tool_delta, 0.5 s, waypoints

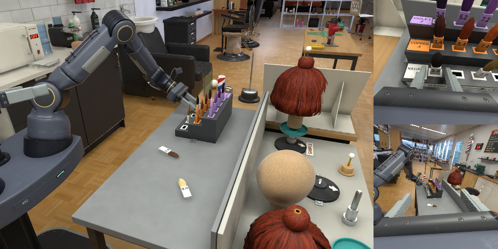R -326 201 525, 62 7 78, 77 -24 -59, 110. L 28 507 1114, 79 54 -31, -36 0 -93, 42. Base. Camera 559, -1 48 88, 100 2 0

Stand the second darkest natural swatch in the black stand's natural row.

R500500500500500500500 L510531448498468508500 B500500500
